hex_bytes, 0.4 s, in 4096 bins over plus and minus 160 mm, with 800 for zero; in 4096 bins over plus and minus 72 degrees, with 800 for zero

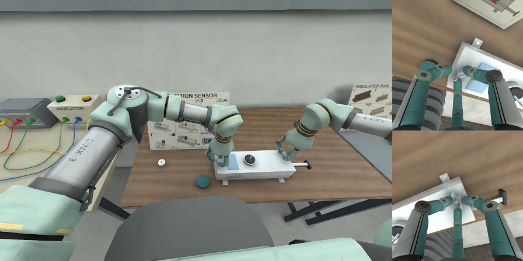R 408 507 339, 0 100 0, 63 0 -78, 22, tips 0 -19 147, 16 10 147, -16 10 147. L 97 507 309, 0 100 0, 58 0 82, 24, tips 0 20 146, 17 -10 146, -17 -10 146. Base. Head -6 46. Camera 596, 0 72 69, 100 0 0

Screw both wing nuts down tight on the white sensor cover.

800800800800800800D8B80080080080080080080080080080F848807803801BE5D41800800800800800800800800800800800800800800
